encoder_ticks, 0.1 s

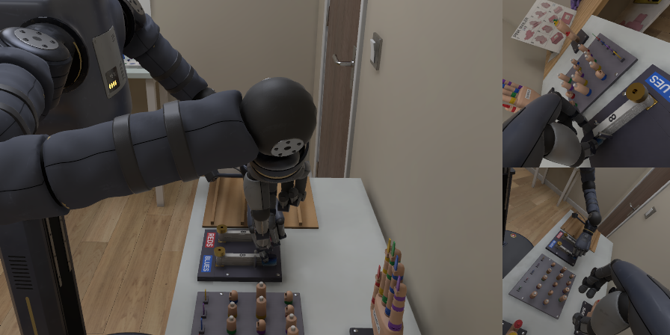R joints 65 79 -53 92 122 -93 -73, 432 -400 333, 0 0 -100, 0 100 0, 30, tips 15 25 124, 24 69 126, 6 70 126, -10 40 66, -22 39 59. L joints 34 24 -68 99 48 -48 -29, 427 -50 37, 21 -7 -97, -5 99 -9, 4, tips 15 -34 124, 16 -61 125, 6 -44 70, -10 -40 62, -21 -39 56. Torso joints 770. Camera 449 -951 699, -5 89 -45, 100 6 0
2786,2946,1447,3099,3436,986,1213,30,15,25,124,24,69,126,6,70,126,-10,40,66,-22,39,59,2430,2321,1277,3175,2594,1500,1713,4,15,-34,124,16,-61,125,6,-44,70,-10,-40,62,-21,-39,56,770

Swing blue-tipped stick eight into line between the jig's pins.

2786,2946,1447,3099,3436,986,1213,30,15,25,124,24,69,125,6,69,125,-10,40,66,-21,39,59,2430,2321,1277,3174,2594,1500,1712,7,15,-31,125,16,-64,126,6,-44,70,-10,-40,63,-21,-39,56,770
